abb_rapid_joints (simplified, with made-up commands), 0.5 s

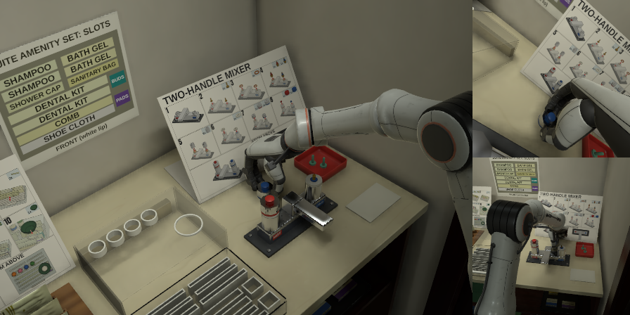R joints 10 27 99 14 22 -33, 735 -69 23, -1 0 -100, 100 2 -1, 37, tips 21 34 176, 34 94 178, 9 92 178, -14 58 83, -31 58 75. Torso joints 408. Base. Camera -11 595 964, 61 -47 -64, -64 -76 -6
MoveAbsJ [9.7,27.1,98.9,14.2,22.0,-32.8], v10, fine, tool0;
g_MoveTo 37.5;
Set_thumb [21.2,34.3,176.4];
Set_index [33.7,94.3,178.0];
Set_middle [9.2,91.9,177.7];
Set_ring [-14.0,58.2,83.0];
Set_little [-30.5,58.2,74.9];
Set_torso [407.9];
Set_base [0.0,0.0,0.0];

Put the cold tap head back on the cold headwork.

MoveAbsJ [10.0,20.6,95.4,5.2,33.1,-29.3], v200, fine, tool0;
g_MoveTo 22.0;
Set_thumb [23.3,53.0,172.5];
Set_index [32.9,84.3,176.0];
Set_middle [8.2,84.9,175.7];
Set_ring [-14.8,60.6,79.4];
Set_little [-30.4,58.9,72.9];
